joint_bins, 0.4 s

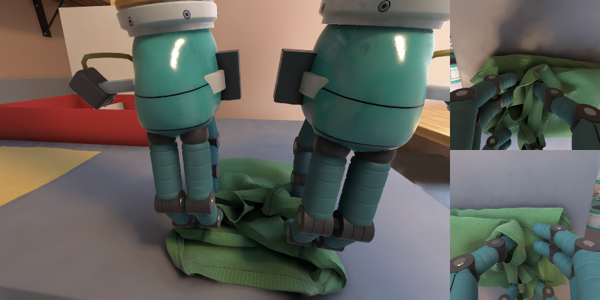R joints 142 44 -115 135 -100 50 121, 350 -40 844, 18 7 -98, -98 2 -18, 19, tips 0 -19 145, 12 17 147, -12 17 147. L joints 125 52 -99 136 -102 66 113, 357 56 845, 17 -8 -98, 99 1 17, 19, tips 0 19 146, 12 -17 147, -12 -17 147. Torso joints 401. Base. Head 8 22. Camera 190 13 966, 92 13 -37, 14 -99 0

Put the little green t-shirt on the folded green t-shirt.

124 133 131 120 157 124 99 56 128 126 128 128 129 128 128 130 128 125 132 132 120 152 123 107 56 128 130 128 128 126 128 128 126 128 128 128 128 128 128 128
